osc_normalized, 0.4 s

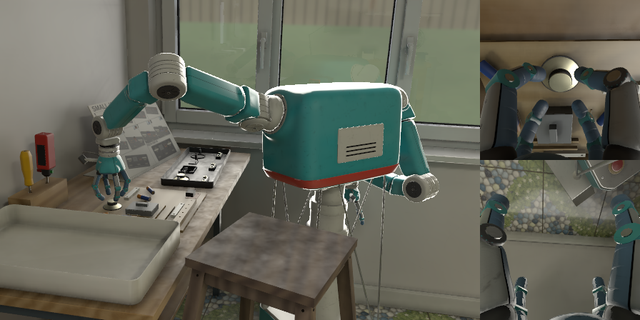R 152 -253 553, -2 2 -100, 99 13 -2, 126, tips 0 -73 123, 72 0 123, 0 72 123, -72 0 123. L 241 663 779, 0 -1 -100, 100 7 0, 46, tips 0 30 123, 29 0 123, 0 -30 123, -29 0 123. Base. Camera -1072 1027 1291, 81 -51 -29, -52 -85 3

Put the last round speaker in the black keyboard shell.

[0.000, 0.000, 0.000, 0.000, 0.000, 0.000, -1.00, 0.000, 0.000, 0.000, 0.000, 0.000, 0.000, 0.000, 0.000, 0.000, 0.000, 0.000, 0.000, 0.005, 0.001, -0.134, 0.000, 0.000, 0.000, 0.28, 0.000, 0.000, 0.000, 0.000, 0.000, 0.000, 0.000, 0.000, 0.000, 0.000, 0.000, 0.000, 0.000, 0.000, 0.000]
